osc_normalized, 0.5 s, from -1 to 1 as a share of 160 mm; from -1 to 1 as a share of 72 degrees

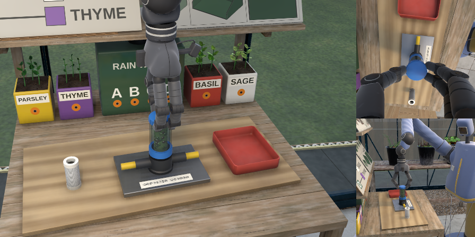R 662 105 168, 0 0 -100, -100 6 0, 41, tips 0 -32 176, 15 32 178, -15 31 178. Camera -59 382 648, 77 -34 -54, -39 -92 3

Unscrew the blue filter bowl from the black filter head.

[0.003, 0.008, 0.010, 0.000, 0.000, 0.745, 0.65, 0.000, 0.000, 0.000, 0.000, 0.000, 0.000, 0.000, 0.000, 0.000]
